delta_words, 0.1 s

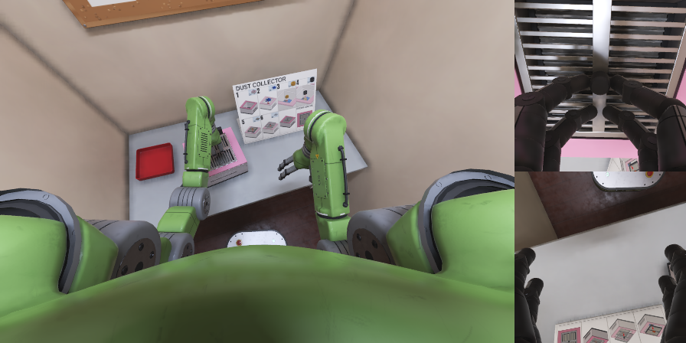R 160 583 262, 0 100 0, -100 0 -5, 126, tips 18 -74 147, 18 74 147, -18 74 147, -18 -74 147. L -189 687 425, 0 100 0, -41 0 91, 19, tips 18 17 146, 18 -18 146, -18 -10 147, -18 11 147. Base. Camera 1615, 0 91 41, 100 0 0

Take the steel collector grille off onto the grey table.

R right 0 tipaway 0 L down 1 tipaway 0 close 1t500500500i500499500m500499500r500494500 B500500500
